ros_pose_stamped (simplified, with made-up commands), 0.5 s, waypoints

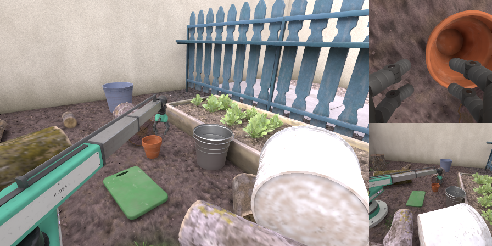R 837 733 207, -5 4 -100, -79 60 7, 47, tips 18 -31 147, 18 31 147, -18 31 147, -18 -31 147. Camera 222 -512 849, 51 77 -38, 84 -55 1
pose: {position: {x: 0.8371, y: 0.7326, z: 0.2070}, orientation: {x: 0.444, y: -0.895, z: -0.029, w: 0.014}}
gripper: {position: 0.0465}
thumb: {thumb_x: 0.0184, thumb_y: -0.0315, thumb_z: 0.1465}
index: {index_x: 0.0184, index_y: 0.0310, index_z: 0.1467}
middle: {middle_x: -0.0184, middle_y: 0.0310, middle_z: 0.1467}
ring: {ring_x: -0.0184, ring_y: -0.0311, ring_z: 0.1467}

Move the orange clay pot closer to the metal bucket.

pose: {position: {x: 0.8378, y: 0.7323, z: 0.1762}, orientation: {x: 0.444, y: -0.895, z: -0.031, w: 0.015}}
gripper: {position: 0.0467}
thumb: {thumb_x: 0.0184, thumb_y: -0.0314, thumb_z: 0.1466}
index: {index_x: 0.0184, index_y: 0.0315, index_z: 0.1469}
middle: {middle_x: -0.0184, middle_y: 0.0315, middle_z: 0.1469}
ring: {ring_x: -0.0184, ring_y: -0.0315, ring_z: 0.1469}
